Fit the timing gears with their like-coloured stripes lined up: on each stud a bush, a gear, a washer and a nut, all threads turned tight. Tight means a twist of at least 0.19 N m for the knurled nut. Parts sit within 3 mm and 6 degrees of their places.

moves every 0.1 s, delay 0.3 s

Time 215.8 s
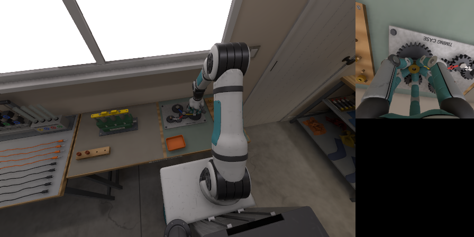C556 R531703398500600500425500566019t500481646i517495646m510513645r491515646l481496646e534560335 E488556

R501499498500549500500m488486489
R500499498500549500500
R500499498500548501500
R500499498500548501500
R500499498500549500500
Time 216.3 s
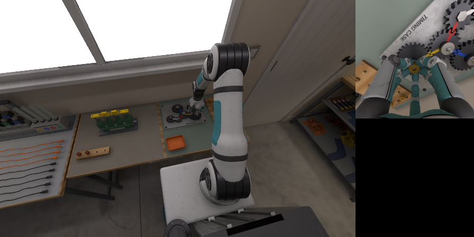C556 R531703398501600500499500600019t500481646i517495646m510513645r491515646l482496646e534560335 E488556

R500499498500548500500
R499499498500542500500
R499499498500536500500
R499499498500531500500
R499499498500528500500
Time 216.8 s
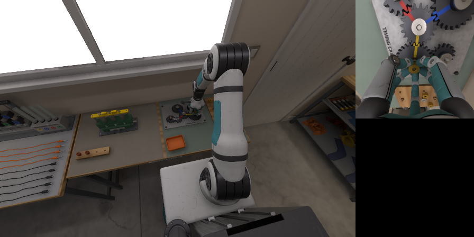C556 R532703399500600500584500554019t500481646i517495646m510513645r491515646l482496646e534560335 E488556

R499499498501528500500r510481488l521501488
R499499498501528500500
R499498498500527501500i480507487m487487489r509480487
R498499499500526501500
R498499499500520500500
